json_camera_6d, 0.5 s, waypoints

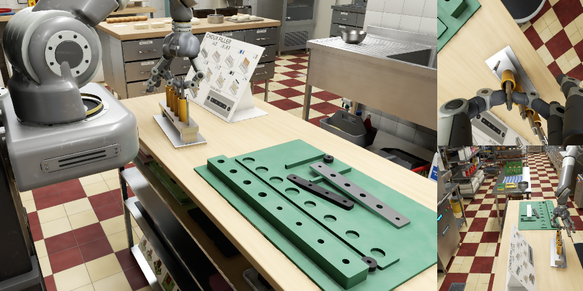R -118 -186 1197, -5 89 45, -97 -14 17, 5, tips 0 -17 157, 30 95 176, 0 11 159, -30 94 177. Base. Camera 1375, 0 -90 -44
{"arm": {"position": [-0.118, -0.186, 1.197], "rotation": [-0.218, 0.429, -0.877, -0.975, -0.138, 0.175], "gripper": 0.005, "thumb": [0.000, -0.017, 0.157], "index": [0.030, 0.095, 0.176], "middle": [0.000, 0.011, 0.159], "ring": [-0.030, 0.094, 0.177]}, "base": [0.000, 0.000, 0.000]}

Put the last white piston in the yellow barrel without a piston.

{"arm": {"position": [-0.118, -0.176, 1.203], "rotation": [-0.218, 0.429, -0.876, -0.975, -0.139, 0.175], "gripper": 0.000, "thumb": [0.000, -0.007, 0.152], "index": [0.030, 0.095, 0.176], "middle": [0.000, -0.006, 0.149], "ring": [-0.030, 0.095, 0.176]}, "base": [0.000, 0.000, 0.001]}
